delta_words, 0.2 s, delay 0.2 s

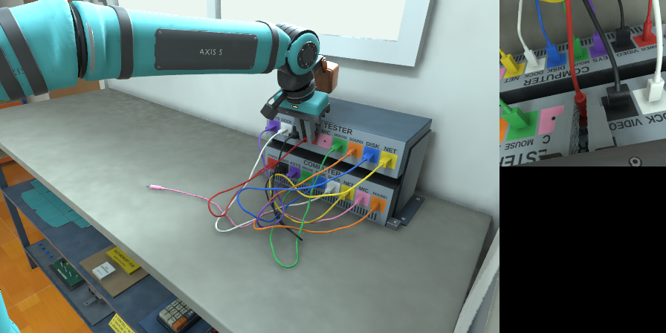R 140 294 725, 27 91 32, -76 0 65, 10. Base. Camera 465, 1 46 89, 100 -1 0

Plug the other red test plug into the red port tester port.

R left 1 down 1 tipaway 0 open 15 B500500500
